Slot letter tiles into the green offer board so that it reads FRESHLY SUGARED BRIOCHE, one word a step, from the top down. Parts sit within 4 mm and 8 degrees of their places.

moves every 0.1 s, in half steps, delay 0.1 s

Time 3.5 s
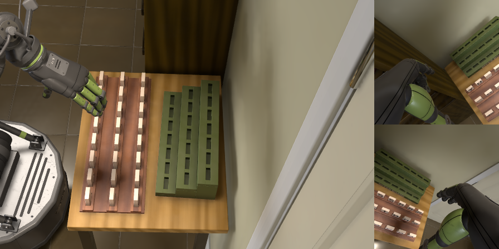C556 R452718411499600500599501486096t515488623i521606624m504606625r487607622l472604602e396695348 L464718493500600500401500514072t515512623i515394624m506456575r490460568l478461560e423698567

Lr500500498 B509477500
Lr500500499 B514466500
B518457500
B521449500
B522444501
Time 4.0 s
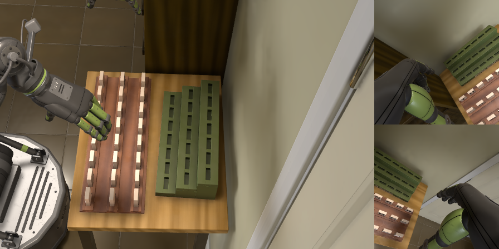C556 R458718390499600500599501486096t515488623i521606624m504606625r487607622l472604602e401695327 L470718473500600500401500514072t515512623i515394624m506456575r490460566l478461560e429698546

B523442501
B524442500
B523444500
B521447500
B518453500
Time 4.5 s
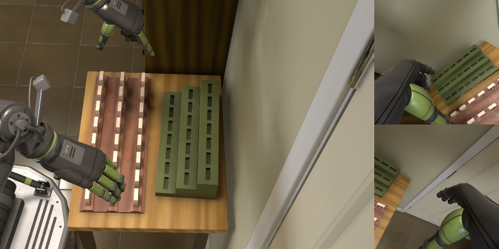C556 R466718357499600500599501487096t515488623i521606624m504606625r487607622l472604602e411695295 L478718440500600500401500513072t515512623i515394624m506456575r490460566l478461560e436698514

B515462500
B512472500
B507483501
hold
hold
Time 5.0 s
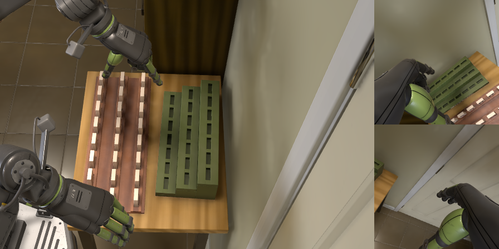C556 R470718343499600500599501487096t515488623i521606624m504606625r487607622l472604602e415694282 L482718426500600500401500513072t515512623i515394624m506456575r490460566l478461560e440699500

hold
hold
hold
hold
hold
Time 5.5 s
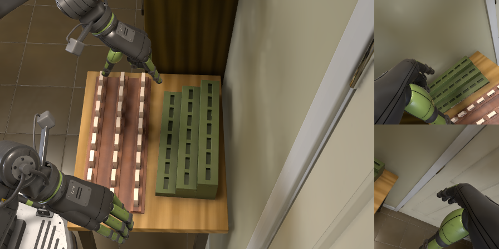C556 R470718344499600500599501487096t515488623i521606624m504606625r487607622l472604602e414695282 L482718427500600500401500513072t515512623i515394624m506456575r490460566l478461560e440698500

hold
hold
R498494501 L498494501
R498484501e500486500 L498484501e500486500
R498470501e500470500 L497470499e500470500
